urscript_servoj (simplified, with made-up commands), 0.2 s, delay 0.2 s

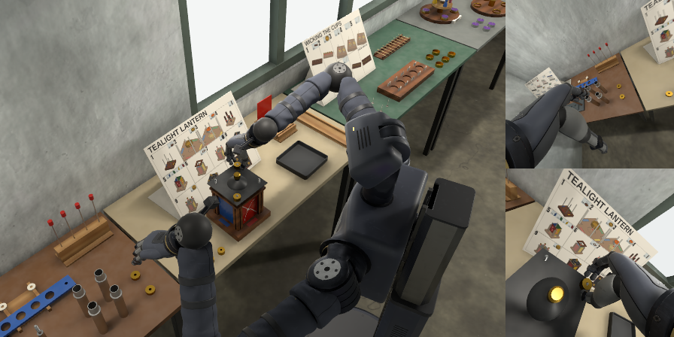R joints 112 44 -109 118 65 -79 94, 530 -172 189, 0 1 -100, 96 -27 0, 27, tips 15 26 125, 23 68 125, 6 68 125, -10 40 64, -22 40 58. L joints 67 63 -18 119 76 -113 38, 443 343 347, 0 0 -100, -100 0 0, 96, tips 15 12 123, 21 -106 124, 4 -106 125, -13 -107 122, -28 -104 102. Torso joints 607. Base. Camera -26 826 1287, 32 -64 -70, -90 -45 0
right: servoj([1.9566, 0.7714, -1.9047, 2.0666, 1.1299, -1.3808, 1.6328])
right: rq_move(183)
right: set_thumb([0.015, 0.026, 0.125])
right: set_index([0.023, 0.068, 0.125])
right: set_middle([0.006, 0.068, 0.125])
right: set_ring([-0.010, 0.040, 0.064])
right: set_little([-0.022, 0.040, 0.058])
left: servoj([1.1666, 1.1060, -0.3116, 2.0844, 1.3261, -1.9794, 0.6552])
left: rq_move(0)
left: set_thumb([0.015, 0.012, 0.123])
left: set_index([0.021, -0.106, 0.124])
left: set_middle([0.004, -0.106, 0.125])
left: set_ring([-0.013, -0.107, 0.122])
left: set_little([-0.028, -0.104, 0.102])
set_torso([0.607])
set_base([0.000, 0.000, 0.0000])

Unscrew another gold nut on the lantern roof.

right: servoj([1.9748, 0.4708, -1.9629, 1.7989, 1.4474, -1.7746, 2.3783])
right: rq_move(185)
right: set_index([0.023, 0.068, 0.126])
right: set_ring([-0.010, 0.041, 0.065])
right: set_little([-0.021, 0.039, 0.060])
left: servoj([1.1619, 1.1086, -0.3089, 2.0865, 1.3271, -1.9766, 0.6557])
set_base([0.000, 0.000, -0.0002])
